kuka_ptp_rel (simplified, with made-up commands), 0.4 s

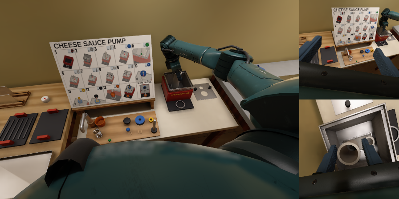R joints 64 37 -72 51 -126 92 125, 549 -428 134, -13 -37 -92, -94 35 0, 52. L joints 14 52 58 142 -71 98 7, 292 295 532, 72 -56 -40, -63 -78 -6, 110. Torso joints 481. Base. Head -25 52. Camera 97 -32 642, 56 -26 -79, -42 -91 0

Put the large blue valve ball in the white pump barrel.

R: PTP_REL {A1 2.85, A2 3.84, A3 0.49, A4 8.22, A5 0.83, A6 5.01, A7 -0.99}
R: GRIP(53.4)
